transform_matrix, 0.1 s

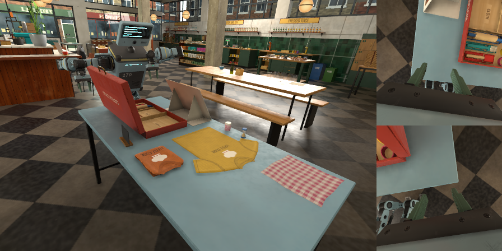R 291 -487 153, 22 1 -98, 5 -100 0, 59. L 399 92 225, 31 -2 -95, -6 -100 0, 59. Base. Camera 2043 -836 588, -70 58 -41, 63 78 4
right matrix: 0.975 0.055 0.217 0.291 0.054 -0.998 0.008 -0.487 0.217 0.004 -0.976 0.153; gripper: 0.059
left matrix: 0.948 -0.063 0.313 0.399 -0.061 -0.998 -0.018 0.092 0.314 -0.002 -0.949 0.225; gripper: 0.059
base: 0.000 0.000 0.000

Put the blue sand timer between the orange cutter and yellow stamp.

right matrix: 0.975 0.055 0.217 0.290 0.054 -0.999 0.007 -0.487 0.217 0.005 -0.976 0.153
left matrix: 0.947 -0.063 0.314 0.398 -0.060 -0.998 -0.019 0.093 0.314 -0.001 -0.949 0.225
base: -0.006 0.030 0.000
